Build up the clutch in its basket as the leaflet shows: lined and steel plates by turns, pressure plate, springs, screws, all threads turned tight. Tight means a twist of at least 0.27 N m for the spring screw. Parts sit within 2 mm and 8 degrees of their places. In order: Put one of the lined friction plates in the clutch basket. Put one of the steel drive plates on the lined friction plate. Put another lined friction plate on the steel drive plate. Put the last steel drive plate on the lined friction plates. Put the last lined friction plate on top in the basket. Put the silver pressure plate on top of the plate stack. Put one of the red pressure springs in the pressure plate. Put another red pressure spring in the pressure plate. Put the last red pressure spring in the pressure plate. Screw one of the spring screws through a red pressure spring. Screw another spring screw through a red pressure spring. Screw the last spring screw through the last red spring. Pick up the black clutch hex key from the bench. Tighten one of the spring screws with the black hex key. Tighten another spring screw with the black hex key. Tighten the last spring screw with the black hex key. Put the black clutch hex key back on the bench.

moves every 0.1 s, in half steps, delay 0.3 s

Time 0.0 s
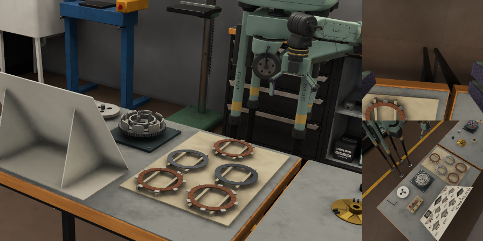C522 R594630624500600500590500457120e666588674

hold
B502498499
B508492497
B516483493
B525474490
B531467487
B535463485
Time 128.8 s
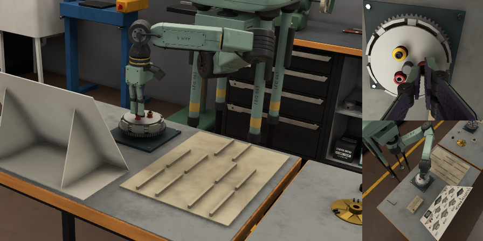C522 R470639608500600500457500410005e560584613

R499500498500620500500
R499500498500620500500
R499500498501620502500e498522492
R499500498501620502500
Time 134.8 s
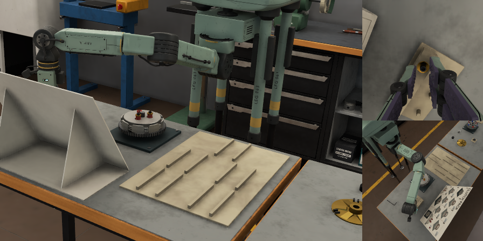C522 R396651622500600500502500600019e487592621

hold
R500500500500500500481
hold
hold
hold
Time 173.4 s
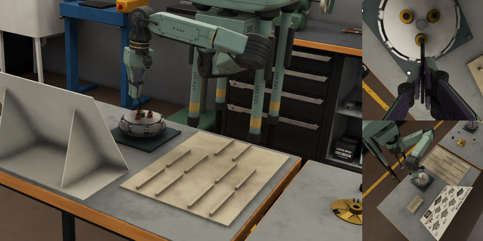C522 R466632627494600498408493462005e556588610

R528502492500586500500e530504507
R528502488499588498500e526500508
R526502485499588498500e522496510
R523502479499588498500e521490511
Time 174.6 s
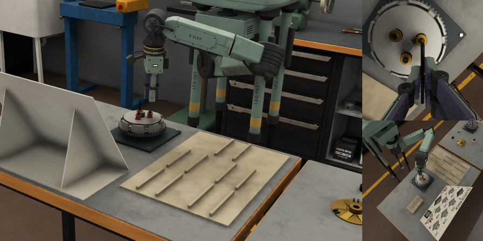C522 R479632619500600507492493599005e567594612

R485502474498588501500e475494494
R481500476498588501500e473494493
R479502480498588501500e472500491
R476500484498582501500e475490497
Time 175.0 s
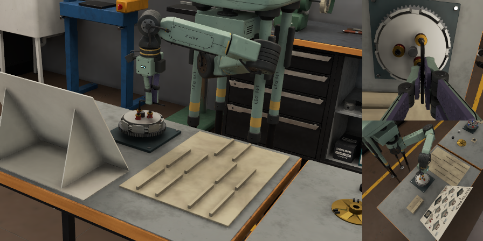C522 R477632612504600506558493581005e563593611

R477502488498574501500e477492497
R479502492498564501500
R482502494499554503500
R488502496499534503500
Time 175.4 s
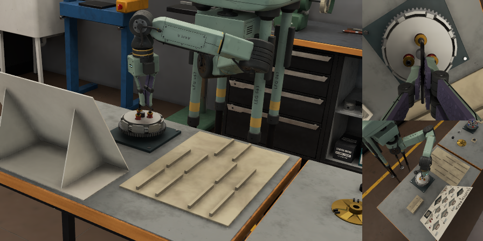C522 R473632609506600503592493539005e557591610

hold
hold
R497502499500504500500
hold
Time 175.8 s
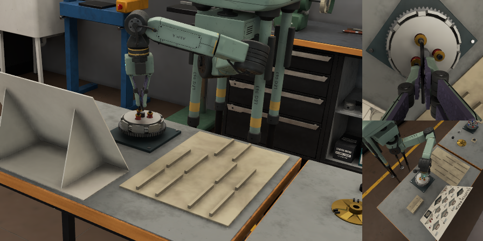C522 R471632609506600501599494516005e555593608

R499502498500500500500
R504502500498484501500
R510500501498470501500
R508500502500474500500
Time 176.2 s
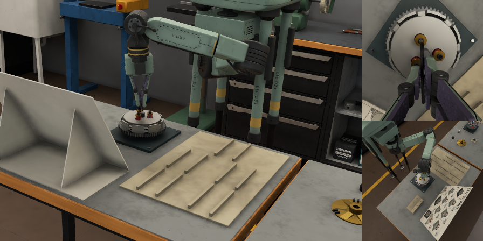C522 R471632609507600501599493515005e554593608

R504496500
R500486500500498500500
R503478501500494500500
R515482505500464500500
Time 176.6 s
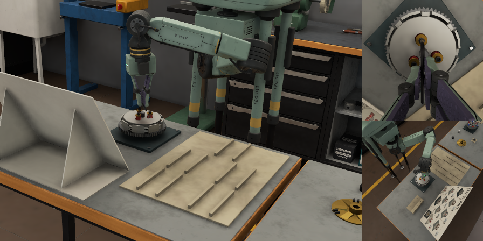C522 R472632609506600502595494530005e556591609

R530492510500430500500
R538498517500404500500
R537500522500394500500
R531502528500390500500e548478529
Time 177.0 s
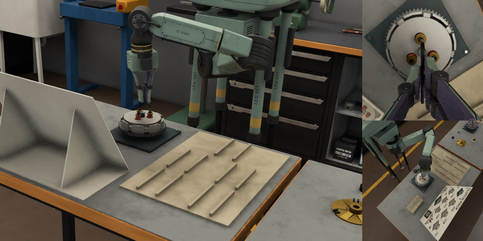C522 R474629609506600503589494545005e557589610

R527502533500388500500e541500517
R520500533503390501500e534510510
R513500534503390501500e527508510
R505500535502388499500e519508505
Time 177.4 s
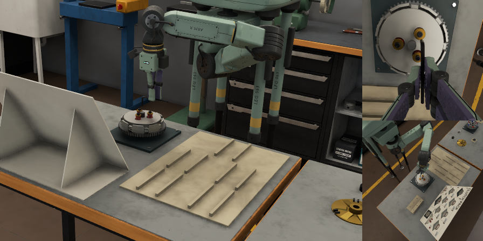C522 R481629614502600505534494594005e568583617

R499500533500388500500e510508501
R491500528500388500500e503500501
R487502524500388500500e495502496
R481500519502390499500e486502492
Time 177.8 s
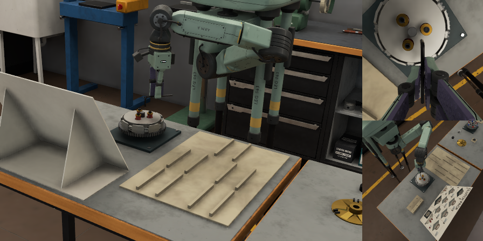C522 R483629622497600505449494586005e574585619

R478500511501390502500e483502491
R477500505500390500500e478498490
R474500499500390500500e472504484
R474502492500390500500e473502486
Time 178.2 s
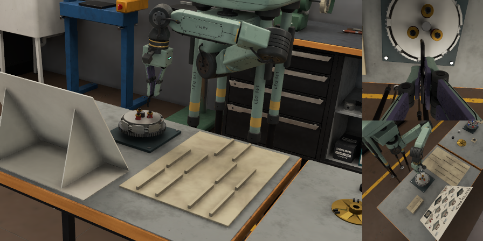C522 R480629626494600502406494533005e573585618

R477502486501392502500e473498490
R483500480500398500500e480480502
R488498479500414500500e487466513
R493500488500446500500
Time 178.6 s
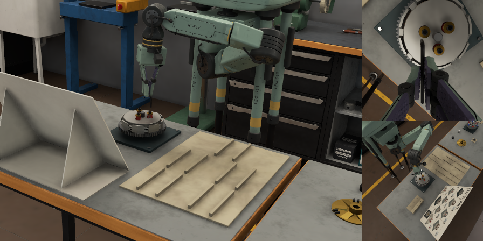C522 R475629625494600498410494458005e567585616

hold
hold
R500498500498500501500
hold
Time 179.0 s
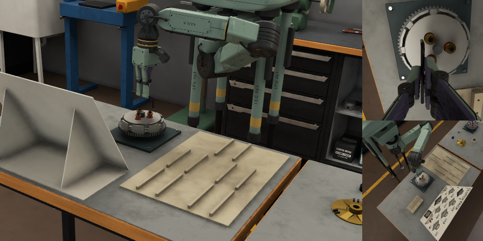C522 R473629622496600495442494419005e564580617

R500500500500500500500
R499502498
R495504491502500499500
R491504485
